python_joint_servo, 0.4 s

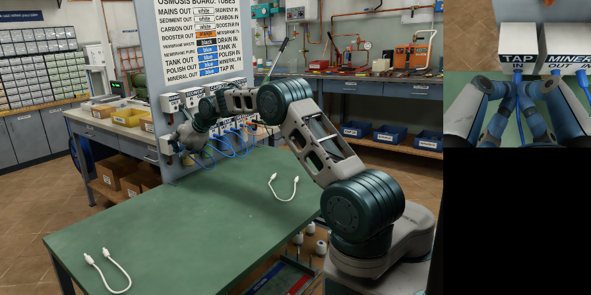R joints -80 94 42 66 -10 26 131, 752 63 151, 73 -2 -68, -50 -70 -52, 5, tips 0 -12 156, 12 0 156, 0 12 159, -12 0 159. Torso joints 579. Base. Camera -109 712 538, 67 -66 -34, -72 -69 -8
arm.servo_j([-1.405, 1.633, 0.731, 1.147, -0.168, 0.452, 2.287])
arm.gripper.move(0.005)
arm.move_thumb(0.000, -0.012, 0.156)
arm.move_index(0.012, 0.000, 0.156)
arm.move_middle(0.000, 0.012, 0.159)
arm.move_ring(-0.012, 0.000, 0.159)
torso.move(0.579)
base.move(0.000, 0.000, 0.000)

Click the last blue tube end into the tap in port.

arm.servo_j([-1.372, 1.598, 0.745, 1.118, -0.167, 0.465, 2.290])
arm.gripper.move(0.000)
arm.move_thumb(0.000, -0.008, 0.155)
arm.move_index(0.005, 0.000, 0.154)
arm.move_middle(0.000, 0.000, 0.153)
arm.move_ring(0.001, 0.000, 0.153)
